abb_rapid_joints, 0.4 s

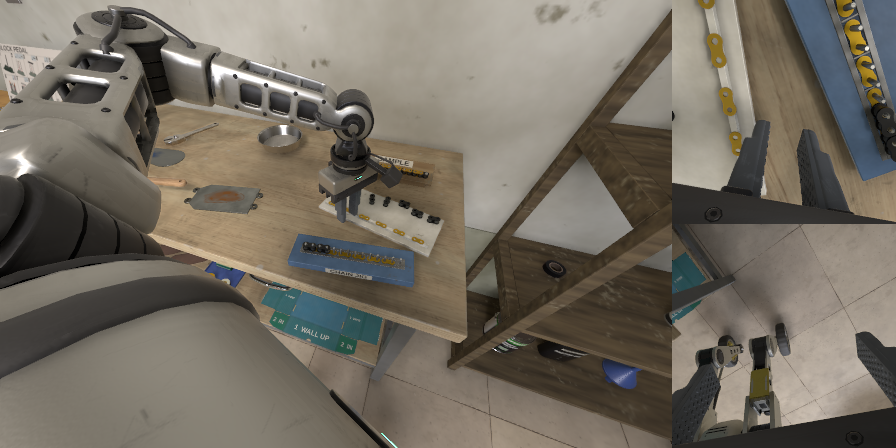R joints -25 127 35 114 -57 82 -140, 373 -279 235, 0 0 -100, 0 -100 0, 110. L joints 105 58 -116 113 -88 75 -50, 403 258 63, 0 0 -100, -98 21 0, 24. Torso joints 436. Base. Head 39 48. Camera 102 49 428, 53 42 -74, 62 -78 0
T_ROB_R: MoveAbsJ [-24.5,127.2,35.5,113.7,-57.2,81.6,-139.5], vmax, fine, tool0;
T_ROB_R: g_MoveTo 110.0;
T_ROB_L: MoveAbsJ [105.2,58.4,-116.2,112.9,-87.7,75.0,-49.7], vmax, fine, tool0;
T_ROB_L: g_MoveTo 23.6;
Set_torso [436.3];
Set_base [0.0,0.0,0.0];
Set_head [38.6,47.7];

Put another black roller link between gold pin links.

T_ROB_R: MoveAbsJ [-24.6,127.2,35.4,113.8,-57.3,81.5,-139.5], vmax, fine, tool0;
T_ROB_L: MoveAbsJ [103.1,51.3,-115.0,98.9,-83.9,74.5,-74.9], vmax, fine, tool0;
Set_torso [437.4];
Set_base [-0.2,0.0,0.0];
